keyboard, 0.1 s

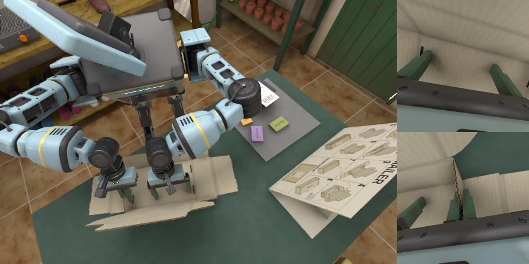R -289 696 138, 8 89 -45, -98 0 -17, 3. L -139 717 160, 6 94 -34, -99 0 -17, 110. Base. Camera 734, -6 87 49, 100 7 0

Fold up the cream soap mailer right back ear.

R> f5 z2
